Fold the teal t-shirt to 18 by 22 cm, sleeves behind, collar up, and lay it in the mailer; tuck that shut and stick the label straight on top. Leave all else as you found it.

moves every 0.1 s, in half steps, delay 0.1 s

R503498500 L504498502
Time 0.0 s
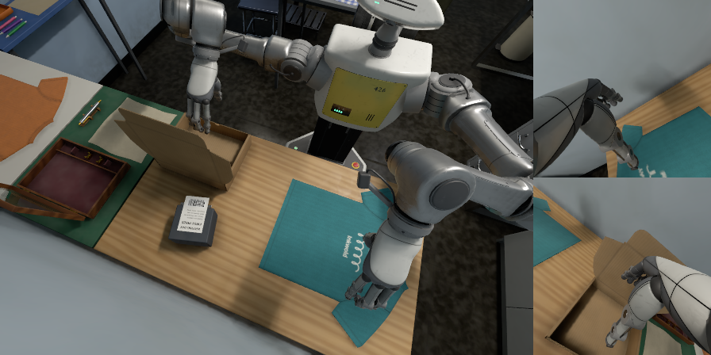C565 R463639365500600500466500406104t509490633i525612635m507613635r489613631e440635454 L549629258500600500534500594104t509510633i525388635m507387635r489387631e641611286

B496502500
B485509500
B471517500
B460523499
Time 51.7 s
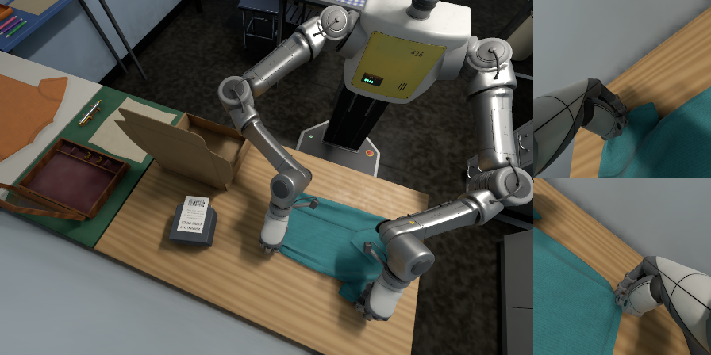C565 R509697282499600497462497408000t519551631i525562636m506558634r489555631e480646388 L572697239499600497538503592000t519448630i526437636m506442634r489444631e661648308

Rt504534479 Lt504469481m500511495
R501506502t504534478 L500508503t504469481
R501506502t504534478i493472486m499488494r500499500 Lt504469480i494529486r500501500
Rt504534478 Lt504469480
Rt504534478 Lt504469480
Rt504534478 Lt504468480
Rt504534478 L498506504t504468480
R501504502t504534478 L498504504t504468480
R501502502t504534478 L501502504t504468480m499512494
R501500502500500500500t504534478 L501496504t504468480
R500498503t504534478 L501492504t504468480
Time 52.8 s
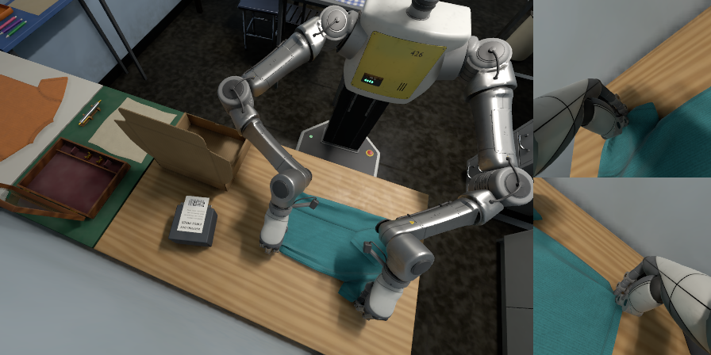C565 R509697282499600497462497408000t519551631i527561636m506558634r489554631e479646388 L572697240499600497538503592000t519448630i526437636m506441634r489445631e661648308

R501494504t504534478 L501486504t504468480
R503490503t504534478 L502480506t504468480
R503488503498500501500t504534478 L503476507498500501500t504468480
R504486505t504534478 L505476509t504468480
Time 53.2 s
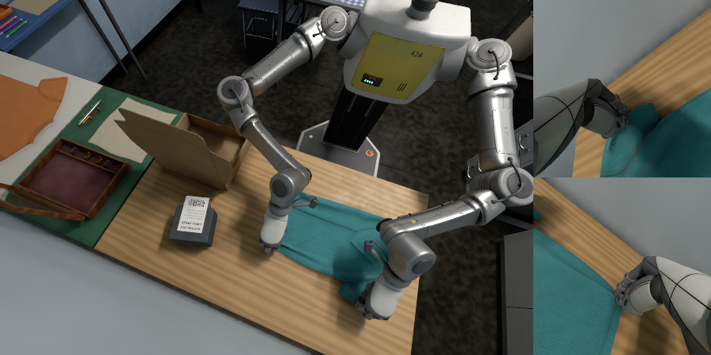C565 R509696282499600497462497408000t519551631i527561636m506558634r489554631e479646388 L572695240499600498539502592000t519447630i526437636m506441634r489445631e662646308

R504486505t504534478 L505476509t504468480
R501488504t504534478 L505476509t504468480i493530486r500501500
R502490506498500501500t504534478 L505478509499500498500t504468480
R502490506t504534478 L504478512497500500500t504468479m499513494
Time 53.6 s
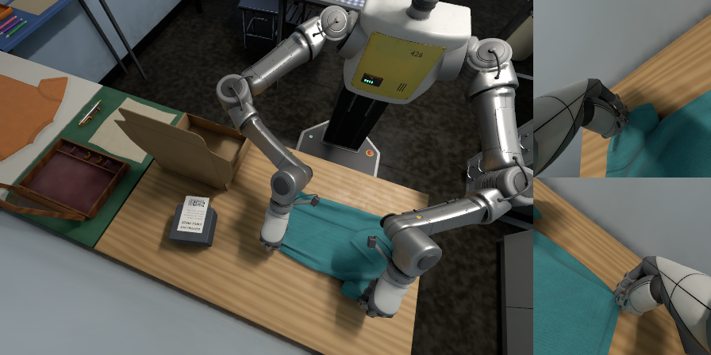C565 R509694283499600497462496408000t519551631i527561636m506558634r489554631e479645389 L573690242499600497538503592000t519447630i527437636m506441634r489446631e664645307

R502492506498500501500t504534478 L504480512t504468479
R504492505496500501500t504534478 L507482512498500501500t504468479
R504492505496500501500t504534478 L508482514497500503500t504467479i493530485
R502492506497500503500t504534478 L508482517497500503500t504467479m501512494r500501500
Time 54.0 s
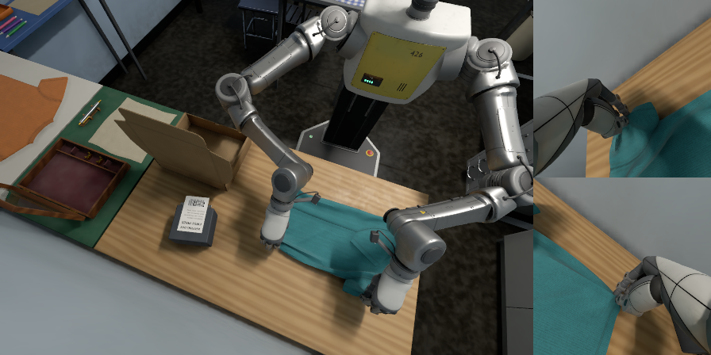C565 R510692284498600494462494408000t519551631i527561636m506558634r489554631e478645390 L574685244498600495538505592000t519447631i527437637m505443634r489446631e667643307

R503492507497500503500t504534478 L508482517496500501500t504467479
R503494507496500501500t504534478 L508484517496500501500t504467479i493531485
R503496507496500501500t504534478 L508484519497500503500t504467478
R505494506496500501500t504534478 L509484521497500503500t504467478
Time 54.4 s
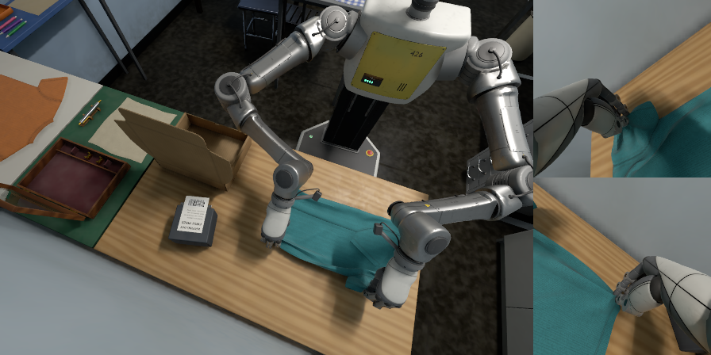C565 R510691285497600492462491408000t519551631i527561636m506558634r489554631e477645391 L575682247497600492538508592000t519447631i527437637m507443635r489447631e670643307

R505494506496500501500t504534478 L512484521496500501500t504467478
R503496507497500503500t504534478 L512486521496500501500t504467478e514492499
R502496509495500504500t504534478 L510486522t504467478e516494500
R503496507t504534478 L510486522497500503500t504467478e513498500
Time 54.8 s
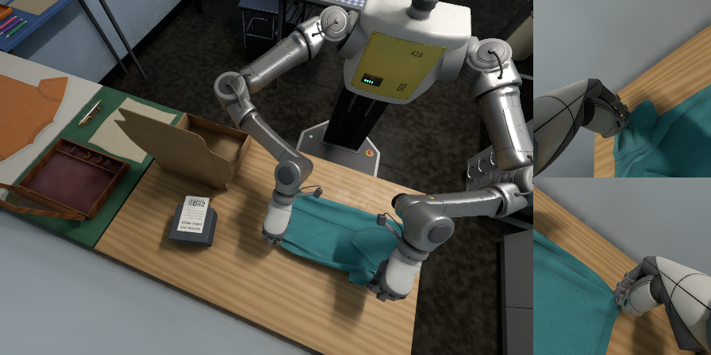C565 R510690286495599489462488408000t519551631i527561636m506558634r489554631e476646392 L577679251496599489538512592000t519447631i527437637m507443635r489447631e674643307

R503496507496500501500t504534478 L510490522497500503500t504467478e511504501
R503496507t504534478 L509492521497500500500t504467478
R502498506498500501500t504534478 L509492518497500500500t504467478
R504498505498500501500t504534478 L507494515t504467478
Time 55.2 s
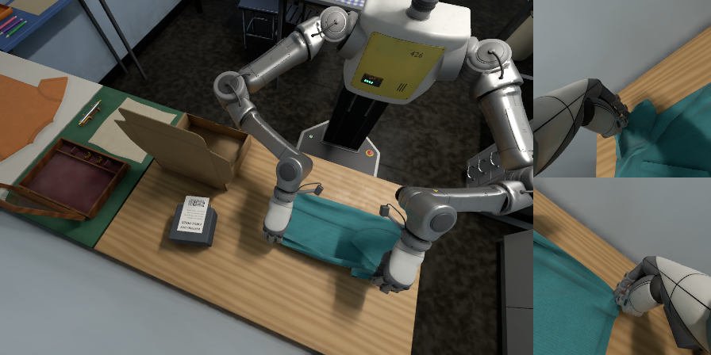C565 R511690287494599486462485409000t519551631i527561636m506558634r489554631e476646394 L579677255495599487538514591000t519447631i527437637m507443635r489447631e678643307

R504498505t504534478 L506496513498500501500t504467478
R503498503497500500500t504534478 L506496511t504467478
R503498503t504534478 L505496509t504467478
R503498503498500501500t504534478 Lt504467478
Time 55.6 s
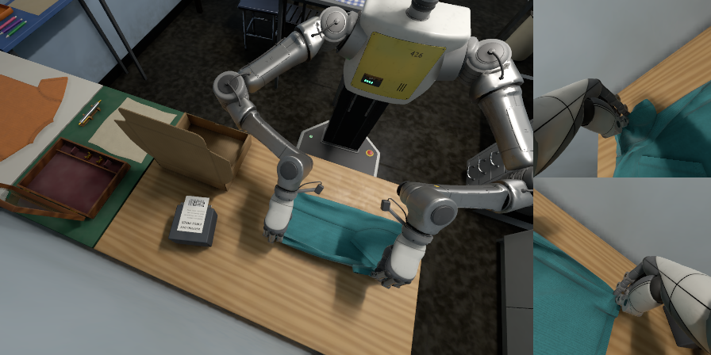C565 R511690288494599485462484409000t519551631i527561636m506558634r489554631e475647394 L580676258494599485538516591000t519447631i527437637m507443635r489447631e680643308

Rt504534478 Lt504467478
Rt504534478 Lt504467478
Rt504534478 Lt504467478
Rt504534478 Lt504467478
Rt504534478 Lt504467478
Rt504534478 L503498503498500501500t504467478
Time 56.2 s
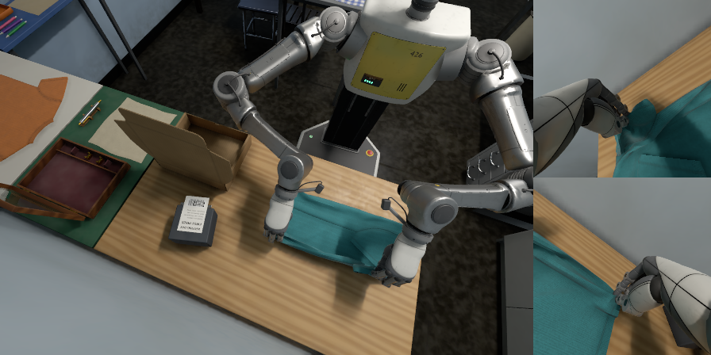C565 R511690288493599484462483409000t519551631i527561636m506558634r489554631e475647395 L580676258494599485538516591000t519447631i527437637m507443635r489447631e680643308

R501498504t504534478 L504498505t504467478
R501498504498500501500t504534478 L506498508498500501500t504467478
R502498506t504534478 L509498511t504467478
R502498506497500500500t504534478 L510500512496500501500t504467478
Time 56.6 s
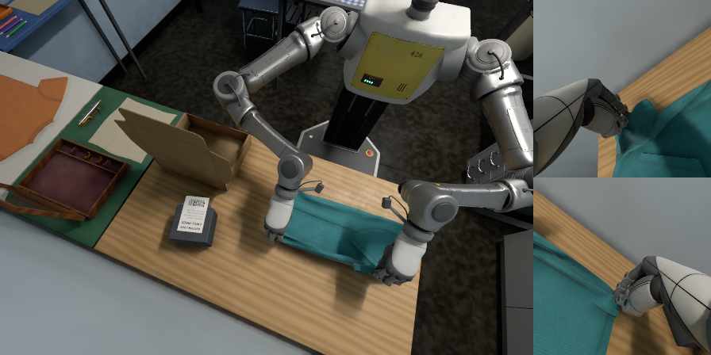C565 R511690288493598484462482409000t519551631i527561636m506558634r489554631e475647395 L581676259494599484538517591000t519447631i527437637m507443635r489447631e681644308

R502498506496500501500t504534478 L513500516t504467478
R503500507t504534478 L513502520497500503500t504467478
R505500509495500504500t504534478 L513502523495500504500t504467478
R505498509494500502500t504534478 L513502523494502502500t504467478
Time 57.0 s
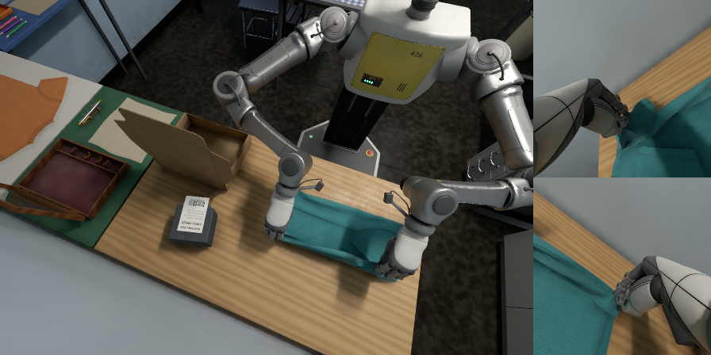C565 R511690289492598482462480409000t519551631i527561636m506558634r489554631e475648396 L583677263492598482537520591000t519447631i527437637m507443635r489447631e684645309

R503500510494500502500t504534478 L516504523494502502500t504467478
R502500509494500502500t504534478 L514504524494500502500t504467478
R502500509t504534478 L512506524496500501500t504467478e514506504
R503500507496500501500t504534478 L512508524496500501500t504467478
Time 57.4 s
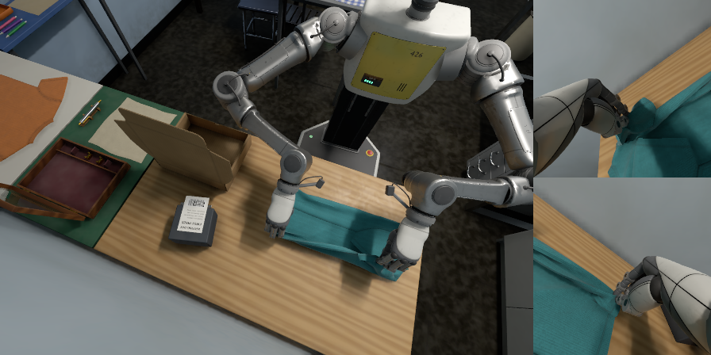C565 R512690291491597477463476410000t519551631i527561636m506558634r489554631e474650398 L586678267490597477537525589000t519447631i527437637m507443635r489447631e688648310

R503502507494500502500t504534478e500504503 L512508524495500504500t504467478
R505502509495500504500t504534478 L512510524495500504500t504467478
R505502509495500504500t504534478 L509512524496500501500t504467478
R503504507496500501500t504534478 L509512524496500501500t504467478
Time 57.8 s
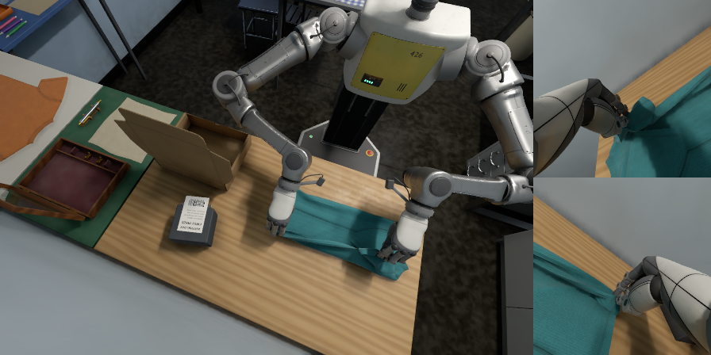C565 R513691292489596474463472411000t519551631i527561636m506558634r489554631e474651399 L588680272488596474537529588000t519447631i527437637m507443635r489447631e692650312

R503504507496500501500t504534478 L509514524496500501500t504467478
R503502507494500502500t504534478 L510516522496500501500t504467478
R503504507494500502500t504534478 L510516522496500501500t504467478
R502504509t504534478 L509516521496500501500t504467478
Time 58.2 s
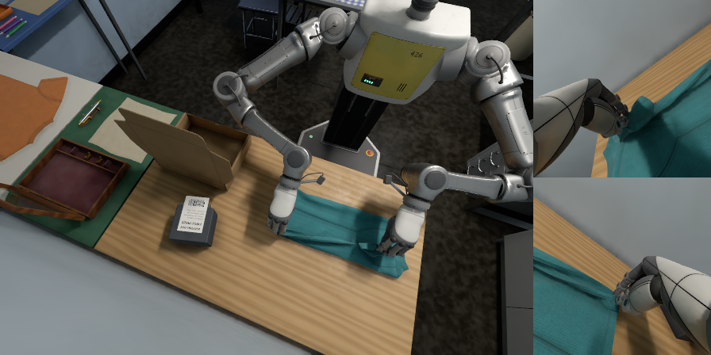C565 R513692293488595470464468412000t519551631i527561636m506558634r489554631e474653401 L590683277488595471537532587000t519447631i527437637m507443635r489447631e694654314

R503502507497500503500t504534478 L506514521495500504500t504467478
R503502507494500502500t504534478 L506516521495500504500t504467478
R503504507494500502500t504534478 L508516519496500501500t504467478
R503504507494500502500t504534478 L508518519496500501500t504467478e506512508
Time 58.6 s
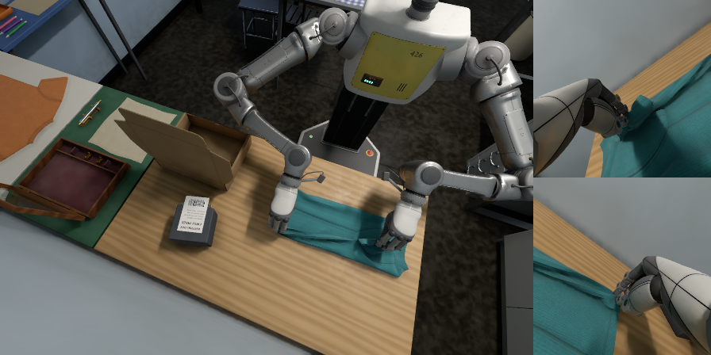C565 R514693294486594467464465414000t519551631i527561636m506558634r489554631e474655403 L591687280486593467536536586000t519447631i527437637m507443635r489447631e696658316

R503504507t504534478 L507518518494500502500t504467478
R502504506496500501500t504534478 L505516516t504467478
R502504506496500501500t504534478 L506516513496500501500t504467478
R501504504497500503500t504534478 L504514512t504467478
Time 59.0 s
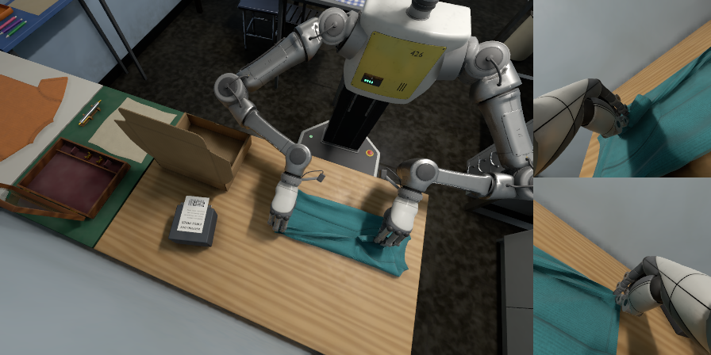C565 R514694295485592464465462415000t519551631i527561636m506558634r489554631e474657404 L592691284485592464536539585000t519447631i527437637m507442635r489447631e698662318

R503502503497500503500t504534478 L503510510498500501500t504467478
R503500503t504534478 L503508507498500501500t504467478
Rt504534478 L502506506t504467478
Rt504534478 Lt504467478
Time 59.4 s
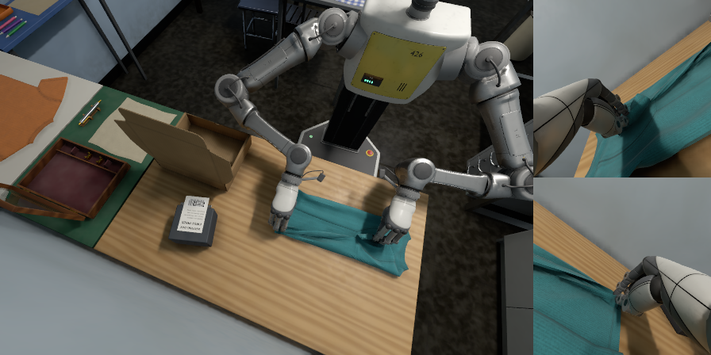C565 R514695296484592463465460415000t519551631i527561636m506558634r489554631e474658405 L593693286484591463535541584000t519447631i527437637m507442635r489447631e698665319

R500500503t504534478 Lt504467478
Rt504534478 Lt504467478
R501498502t504534478 Lt504467478
Rt504534478 Lt504467478
Rt504534478 Lt504467478
R499496498t504534478 L500498497t504467478
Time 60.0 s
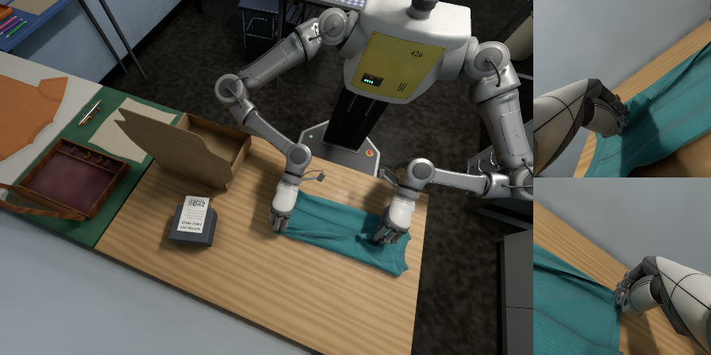C565 R514695296484592463465460415000t519551631i527561636m506558634r489554631e474659405 L593693286484591463535541584000t519447631i527437637m507442635r489447631e698665319

R499496496503500497500t504534478 L499496496504500499500t504467478
R499494493506500498500t504534478 L497494493506500498500t504467478
R498494491506500498500t504534478 L495492491506500498500t504467478
R498494494506502498500t504534478 L497494493506500498500t504467478
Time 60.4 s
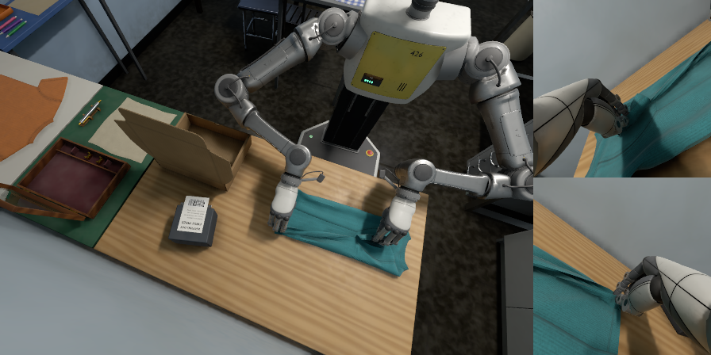C565 R514694295485593465465462414000t519551631i527561636m506558634r489554631e474657404 L592693284485592465536538585000t519447631i527437637m507442635r489447631e698664319

R499496496t504534478 L499496496505500496500t504467478
R499496498502500499500t504534478 L499496498t504467478
Rt504534478 Lt504467478
Rt504534478 L501498502t504467478
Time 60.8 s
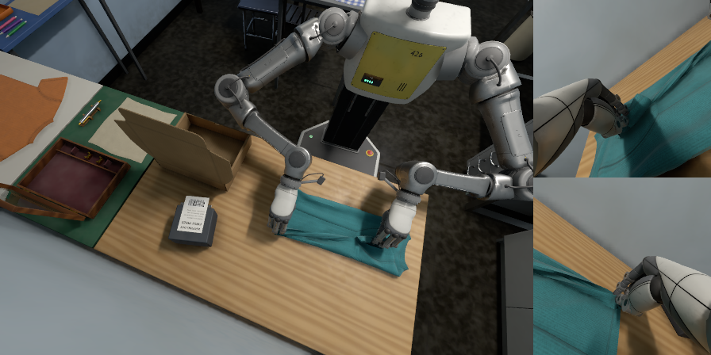C565 R513694294487594468464465414000t519551631i527561636m506558634r489554631e474656402 L591692283487594468536535587000t519447631i527437637m507443635r489447631e696662317

R501498502t504534478 Lt504467478
Rt504534478 Lt504467478
Rt504534478 Lt504467478
Rt504534478 Lt504467478
R501498502503500500500t504533480i493473487 L501498502503500500500t504468480i493530486
R501498502504500499500t502521489i495480491m500493496r500503500 L501498502504500499500t502480489i495522490m499508496r500497500
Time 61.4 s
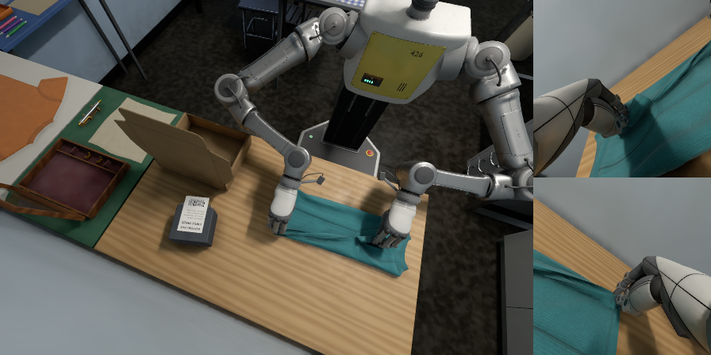C565 R513694294487594468464466413000t519551631i527561636m506558634r489554631e474656402 L592692283487594468536534587000t519447631i527437637m507443635r489447631e696662317

R501498502506500498500t499501499i497492497m500500499r500506500 L501496502506500498500t499499500i497510496m499501499r500494500
R500498503506500498500t497487503i498502499m500506501r500509500 L501496502507500497500t497515503i497499498m500494500r500491500
R501496504507500497500i498499499m500504501r500505500 L501498504507500497500t497513504i495502499m500497501r500495500
R504496505507500497500t497485503i499503499m500506501r500506500 L502498506507500497500t497517504i497499499m501494501r500494500e497486493
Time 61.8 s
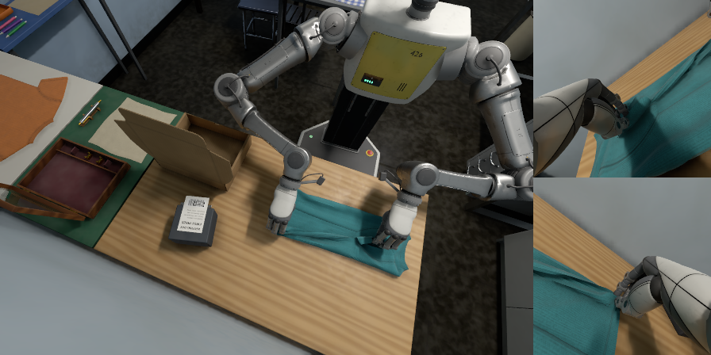C565 R513694294488595473463470412001t518544633i525561635m506561635r489561631e474655401 L592692283489596473537529588000t518454633i526438635m506439635r489440631e696661317

R504496505507500497500t499494501i500503500m500503500r500503500e500484490 L502496506509500498500t499507501i499498500m500497500
R502498506509500498500t499495500i500506500m500505500r500506500 L502496506509500498500t499505500i500494500m500495500r500494500
R503498507510500497500t500499500i500503501m500502500r500503500 L503496507507500497500t500499500i501499501m500499500r500499500
R505496509509500495500t499497500i500505501m500504500r500505500 L505498509509500495500t500502500i501497500m500497500r500497500
